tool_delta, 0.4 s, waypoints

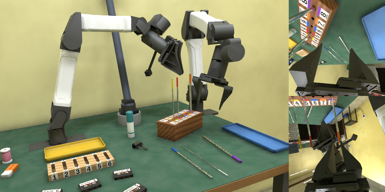R 127 140 959, 74 56 -37, 45 0 89, 20. L 215 244 863, -33 92 -19, 88 23 -43, 75. Camera 1137, -1 23 97, 100 6 0

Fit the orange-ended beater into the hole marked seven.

R500505545499502498500 L500500500500500500500
